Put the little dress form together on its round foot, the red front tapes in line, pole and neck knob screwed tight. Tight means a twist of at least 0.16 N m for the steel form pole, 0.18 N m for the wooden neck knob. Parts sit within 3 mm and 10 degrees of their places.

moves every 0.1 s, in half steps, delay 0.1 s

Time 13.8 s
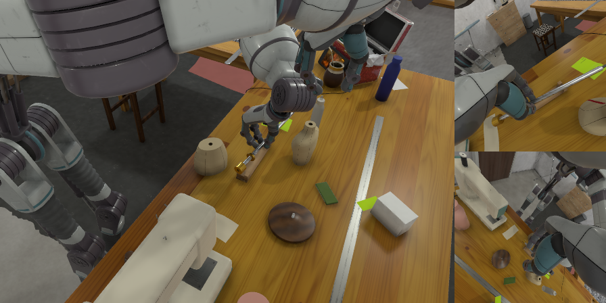C545 R551587387524597501406523524032t521532653i530584654m506585655e471534327 L531673436519598500578485439007t521456653i530430655m506428654e503585515

L546432484506528462500e511440491
L542438483506528462500
L538444481506526462500
L535448478506526462500
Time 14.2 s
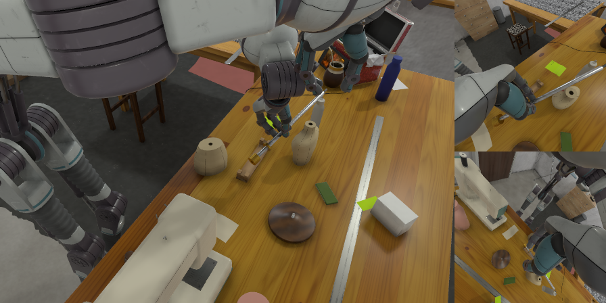C545 R551587387524597501406523524032t521532653i530584654m506585655e472534327 L544657432548588496554467422007t521456653i530430655m506428654e506570513

L532454475507528460500
L526462474507528460500
L522466471507528460500
L519474470506528462500
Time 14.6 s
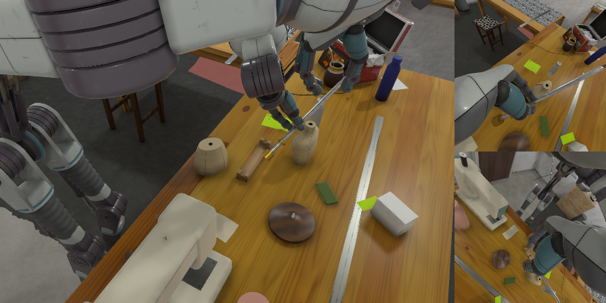C545 R551587387524597501406523524032t521532653i530584654m506585655e472534327 L551648427567574489530460414007t521456653i530430655m506428654e507565511

L515482467506528462500
L510490465506528462500t503485495i499512495
L506494462505528460500
L501500459505528460500
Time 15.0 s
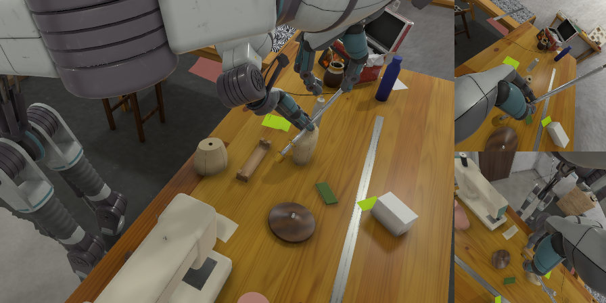C545 R551587387524597501406523524032t521532653i530584654m506585655e471534327 L555643419582552474496460408007t521456653i530430654m506428654e508562506

L499506458505528460500
L494514455506528462500t504483494i499512495e505526466
L492518454506528462500e504534462
L488524453505528460500i500513495m500505498e505534452
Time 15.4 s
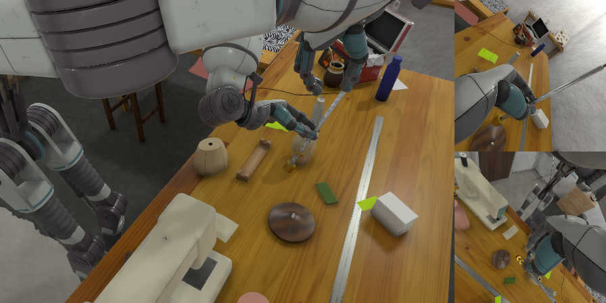C545 R551587387524597501406523524032t521532653i530584654m506585655e471534327 L555643409586530458467469411007t521456653i529430654m506428654e509566499

L485528450505528460500t504482494i500514495e504536447
L481534447504528462500e499560458
L479538447504528464500e492584475
L478544452505524466500e487598488
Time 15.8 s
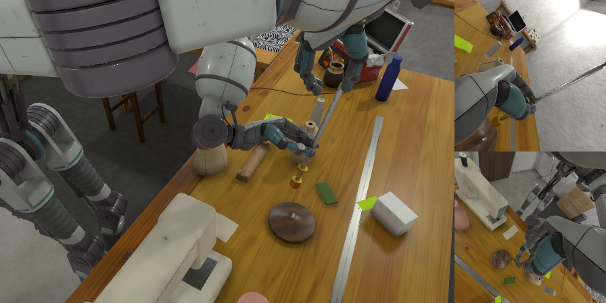C545 R551587387524597501406523524032t521532653i530584654m506585655e471534327 L552647398582510444446482418007t521456653i530430654m506428654e509573491

L480546459504520470500e483598495
L487548473501514480500e480586505
L493546488501508490500e480572511
L497534497e482552514
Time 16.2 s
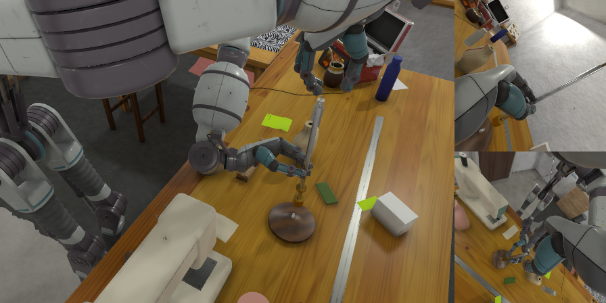C545 R551587387524597501406523524032t521532653i530584654m506585655e471534327 L548657389573496432432497427007t521456653i530430654m506428654e505595490

L498524501e486538513
L499514502t503483495
hold
hold
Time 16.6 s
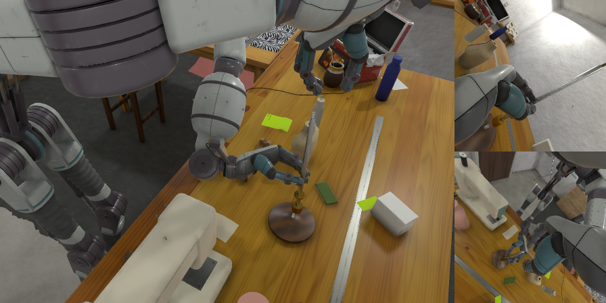C545 R551587387524597501406523524032t521532653i530584654m506585655e471534327 L547661389573495431431498427007t521456653i530430654m506428654e504600492

Li499513495
Lt504484495i500512496m500504499
L498504501t504485495
L496508501499500498500
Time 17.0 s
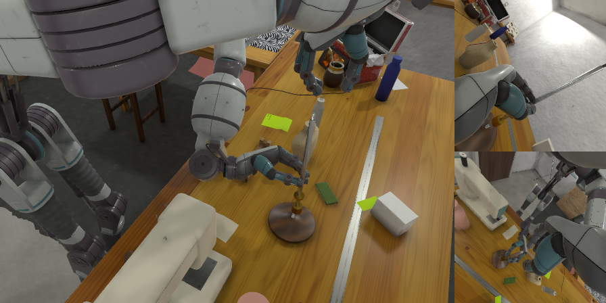C545 R551587387524597501406523524032t521532653i530584654m506585655e471534327 L547661388572495431431498428007t521456653i530430655m506428654e503600492

L494514498t503486496i499511496
L494516498t503487496i499510496m501503498
L498516499499500498500t503488496
L498518499i499509496m500502499
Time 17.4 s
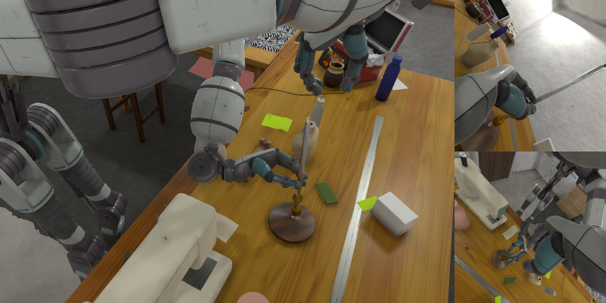C545 R551587387524597501406523524032t521532653i530584654m506585655e471534327 L546664388572494431431498428007t521457653i530431654m506428654e503603491

L498518499t503487496i499509496
L500516500t504484495i499511496m500503499
L500518500t503482494i500513495m500505498e493516504
L500516500t501481494e491520510
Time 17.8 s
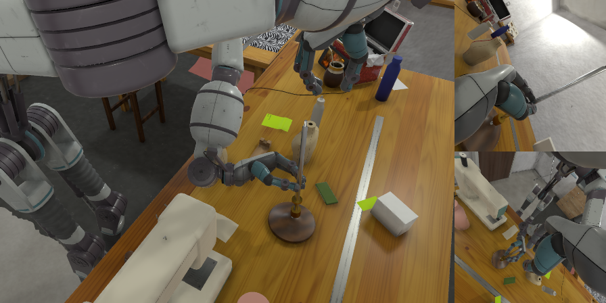C545 R550587387524597501406523524032t521532653i530584654m506585655e471534327 L546666388572492431431499428007t525457653i529430654m506428654e501605490

Lt498481494i500514495m500506498
Lt497482494
hold
Lt496484495i499513495m501505498
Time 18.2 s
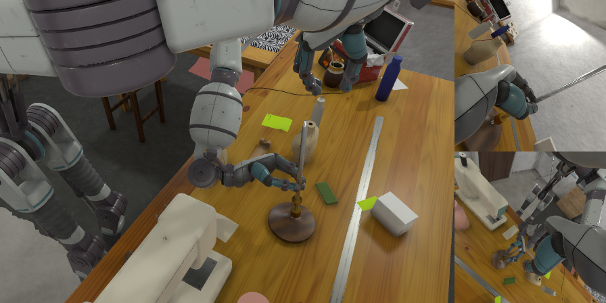C545 R550587387524597501406523524032t521532653i530584654m506585655e471534327 L546667388572492431431499428007t526456653i531430655m506428655e501607491

Lt495486495i499512495
L499504502m500504498
L499498502t495487496i499511496
L502492501501500504500t496486495
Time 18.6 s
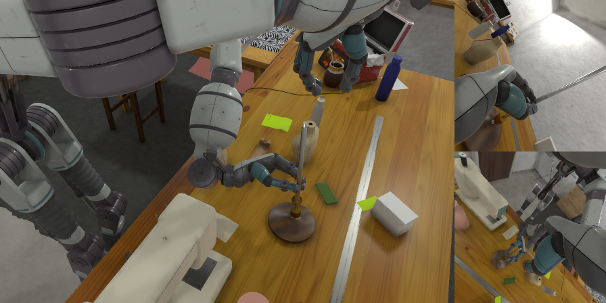C545 R550587387524597501406523524032t521532653i530584654m506585655e471534327 L546667388572493431431499428007t524457653i531431654m506428654e501606491

L504488499500500506500t497485495
L506488500500500506500
L507490498502500509500
L505494497502500509500
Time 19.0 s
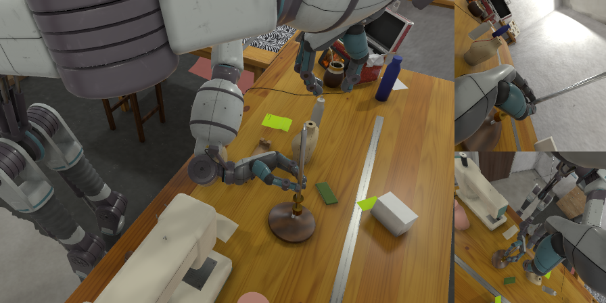C545 R551587387524597501406523524032t521532653i530584654m506585655e471534327 L547665388572496431431496428008t522457653i530431654m506427655e502604493

L504494499502500507500
L502498501501500504500
hold
hold
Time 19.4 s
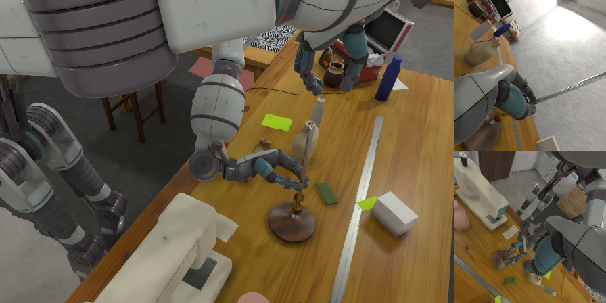C545 R551587387524597501406523524032t521532653i530584654m506585655e471534327 L548664388573500431431494428008t522457653i530431654m506427655e502603494

hold
L500500500499500502500
L500500500497500503500
L500500500494500507500
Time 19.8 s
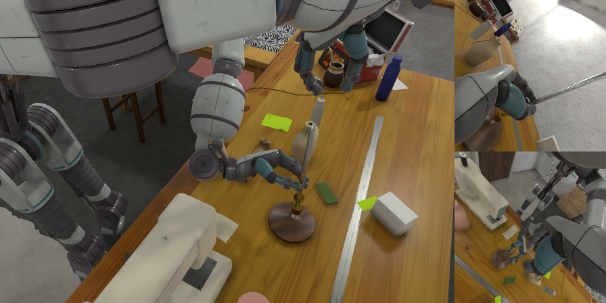C545 R551587387524597501406523524032t521532653i530584654m506585655e471534327 L548664388573500431431492428008t522457653i530431654m506427655e502603494

L500500500493502509500
L500500500496502507500
L500500500496500505500
L500500500m501506498
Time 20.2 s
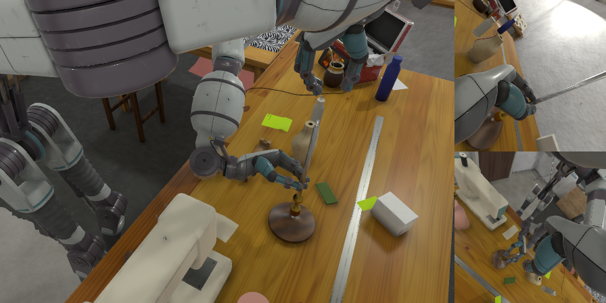C545 R551587387524597501406523524032t521532653i530584654m506585655e471534327 L548664388572501431432486428008t521457653i530431654m506427655e502602496

hold
hold
hold
L500502500
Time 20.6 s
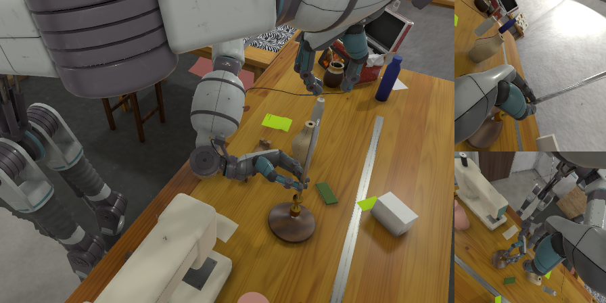C545 R551587387524597501406523524032t521532653i530584654m506585655e471534327 L548664388572501431432486428007t521457653i530431654m506427655e502602496

L500504500
L499508502499500502500
L499510502t500486496i499510496
L499512502
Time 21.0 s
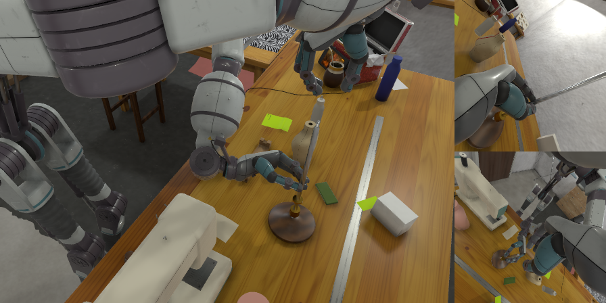C545 R551587387524597501406523524032t521532653i530584654m506585655e471534327 L548666388572502431432485428008t521457653i530431654m506427655e502603496

L500512500
L500512500
L500510500
hold
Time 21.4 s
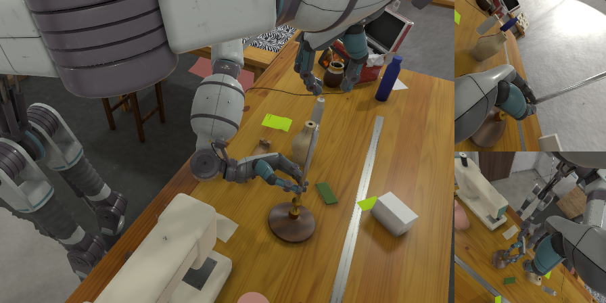C545 R551587387524597501406523524032t521532653i530584654m506585655e471534327 L548668388572502431432485428008t521458653i530432654m506427655e501604496

hold
hold
R500508500499498502500t500503500i500499501m500497500 Lt500490497i500507497m500504498
R501516498499496504500t500502499i500501500m500499499 Lt500497499i500502499m500501499
R501528498500492508500t500507499i500497499m500497499 Lt500501500i500499500m500499500
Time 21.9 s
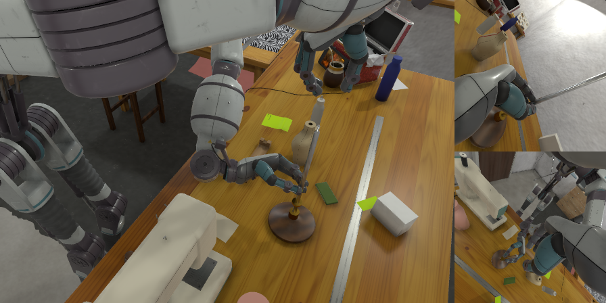C545 R551588387523597501405522523030t521533653i530584655m506583655e472535328 L548668388572502431432485428008t522458653i530431654m506427655e501605495

R501536496499490512500t500501500i500497500
R501542496498490514500t500503500i500497500 L500502500t500501500m500499500
R501542498498490514500t501508498i500493499m500497499 L500502500502500501500i500499500
R501540498496490514500t500499500i500499500m500500501e515520529 L501504498505500504500t500503500i500497500m500497500
